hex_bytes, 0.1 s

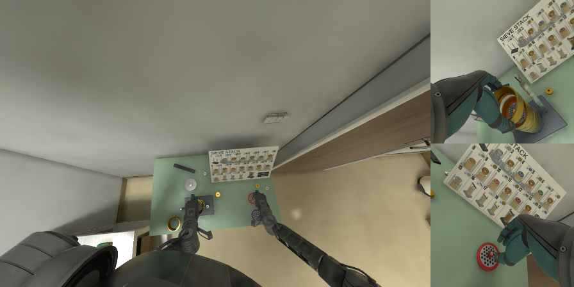R 263 1000 3, 5 99 9, -9 -9 99, 24, tips 15 27 125, 23 66 125, 6 66 125, -10 40 66. L -106 839 -41, -7 100 0, 9 1 -100, 74, tips 16 -2 124, 24 -92 125, 6 -91 125, -10 -43 56. Base. Head 14 69. Camera 1846, 0 93 36, 100 0 0

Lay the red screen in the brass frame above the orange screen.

8007F6868800800800C0D8008008008008008008008008008008008007EC7F486B7E67E180260A800800800800800800800800800800800800800800800800800
